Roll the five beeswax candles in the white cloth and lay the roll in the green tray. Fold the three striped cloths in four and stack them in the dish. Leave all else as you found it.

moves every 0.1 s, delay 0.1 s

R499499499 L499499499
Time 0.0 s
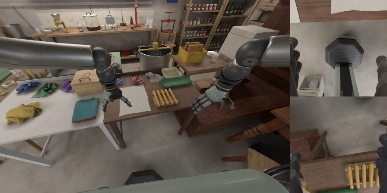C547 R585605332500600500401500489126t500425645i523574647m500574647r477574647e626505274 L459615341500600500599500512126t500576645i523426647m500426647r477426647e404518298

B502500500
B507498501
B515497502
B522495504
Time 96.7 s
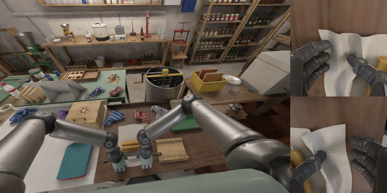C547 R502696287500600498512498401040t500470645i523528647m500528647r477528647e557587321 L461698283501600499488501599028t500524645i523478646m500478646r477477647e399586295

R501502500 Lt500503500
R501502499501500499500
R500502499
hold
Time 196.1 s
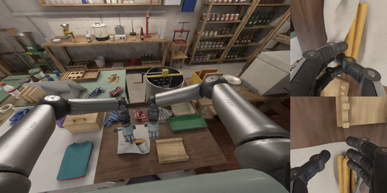C547 R514678325502598482512482402027t500477645i523521647m500521647r477521647e573566326 L476680315517592464494537593000t500505645i523505644m500489650r477505644e412575305

hold
R499499499 L499499499
hold
hold
hold
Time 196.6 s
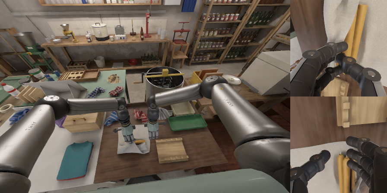C547 R514678325502598483512482402027t500477645i523521647m500521647r477521647e573566326 L476680315517592464494537593000t500505645i523505644m500489650r477505644e412575305

L499500500
R499500499499500500500
L498501500499500500500
R498500499499500499500 L496502500498500500500
R498500499498500499500 L495502500498500500500
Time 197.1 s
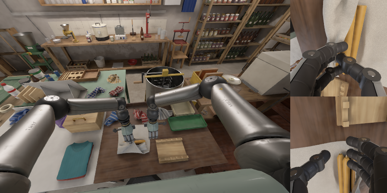C547 R513678325502598481512481403027t500477645i523521647m500521647r477521647e572566326 L475681315517591463494538592000t500505645i523505644m500489650r477505644e412575305

R497500498497500500500 L495502501498501500500
R497500498498500500500 L495502502497500500500
R498501499498500499500 L495502501497500500500
R498500498498500500500 L495502501
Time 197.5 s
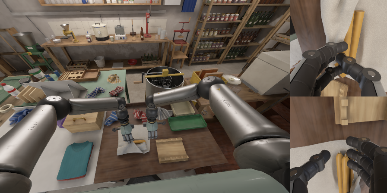C547 R512678324503597478512478403027t500477645i523521647m500521647r477521647e569567326 L473682316517590459495542591000t500504645i523505644m500489650r477505644e413576306

R498500498498500500500 L495502501498500500500
R497500499498500500500 L495502501498500500500
R497500499498500500500 L496503501498501499500
R497501498497500501500 L496503501498501500500
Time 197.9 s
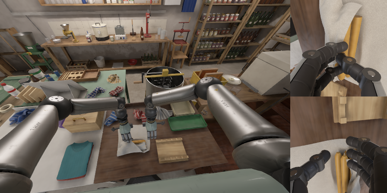C547 R511679324503597474512474404027t500477645i523521647m500521647r477521647e568568326 L471683317518588457495545589000t500504645i523505644m500489650r477505644e415577306

R496501498497500502500 L497503501497500500500
R495501498497500503500 L498503501
R495501497497500504500 L499503500498500500500
R496501497496500504500 L499504500498500500500
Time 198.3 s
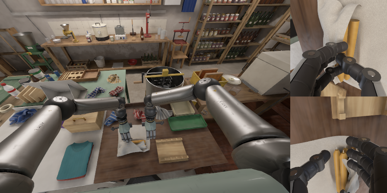C547 R509679323500595470513470405027t500477645i523521647m500521647r477521647e568569326 L469685318518587453496548588000t500504645i523505644m500489650r477505644e418578306

R496501497496500504500 L499504500498500500500
R495501498497499505500 L499504501498501500500
R495501498497500505500 L499504501497501499500
R495501497497500504500 L499503500
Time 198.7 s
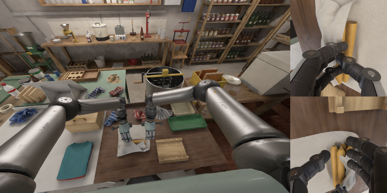C547 R506680323493593464516466407027t500477645i523521647m500521647r477521647e569571326 L469687319518585450497551586000t500504645i523505644m500489650r477505644e422580307

R496501497498500503500 L499502500499500500500
R497501498499500503500 L499502500499500500500
R498500499499500502500 L499501499499500500500
L500500499
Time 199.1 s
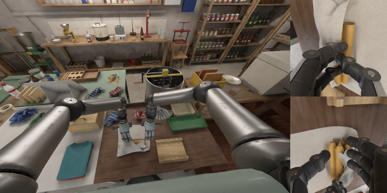C547 R505681322489592462517464408027t500477645i523521647m500521647r477521647e569572325 L468688319518583448497553584000t500504645i523505644m500489650r477505644e424581307

hold
hold
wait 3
L501499498
hold
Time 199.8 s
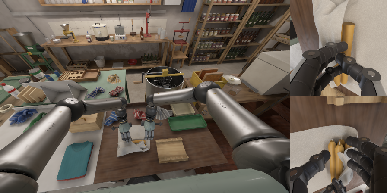C547 R504681322489591461517463409027t500477645i523521647m500521647r477521647e569572325 L468688319518583448497554584000t500504645i523505644m500489650r477505644e424581307

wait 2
Lt500492495i500498500m500514493r500498500
Lt500500498i500490502m500507495r500491502
Lt500510500i500486502m500497497r500482503
Lt500513501i500481502m500495497r500482502
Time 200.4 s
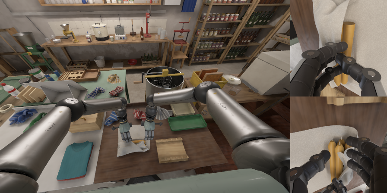C547 R504681322489591461517463409027t500477645i523521647m500521647r477521647e569572325 L469688319518583448497554584000t500505644i523501645m500489649r477501645e424581307

Lt500515501i500485501m500494497r500486501
Lt500509501
Lt500504500m500498499
Lm500500501
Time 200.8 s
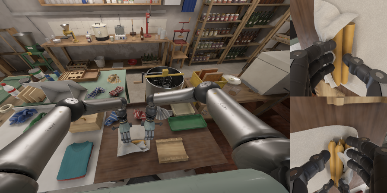C547 R504681322489591461517463409027t500477645i523521647m500521647r477521647e569572325 L469688319518583448497554584016t500518645i523485646m500484646r477485646e424581307

hold
hold
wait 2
R499499501t500497500i500503500m500503500r500503500 L499498500t500503500i500496500m500497499r500496500
R498499504i500504500m500504500r500504500 L499496502t500507500i500493500m500493499r500492500
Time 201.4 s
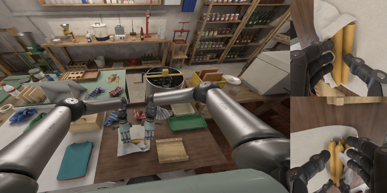C547 R504681322489591461517463409027t500477645i523521647m500521647r477521647e569572325 L469688319518583448497554584017t500518645i523484646m500484647r477484646e424581307

R497499509t500497500 L499494504t500509500i500491500m500491499r500491500
R497498512 L498493505t500507500m500493500
R495498514501500499500 L496493508501500501500
R494499515503500499500 L495493510503500502500
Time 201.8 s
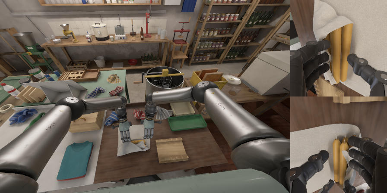C547 R503680327489591461517463409034t500474645i523525647m500525647r477525647e565572326 L468686322518583448497553584032t500526645i523476646m500476646r477476646e425579308

R492500514505500498500 L494494510506500503500
R492501513506500497500 L493496511508499504500
R492501511507500496500 L493497511509499505500
R493501510508501496500 L493498511510499505500
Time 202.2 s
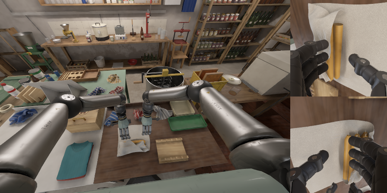C547 R500681333492594468516469406034t500474645i523525647m500525647r477525647e559571326 L465684327514589456494545589034t500527645i523475646m500475646r477475646e421575308

R493501510508501496500 L493498511510500505500
R493501511507501496500 L494498512510500505500
R493501511507500496500 L494498512510499505500
R493502511507500497500 L493499511509499504500
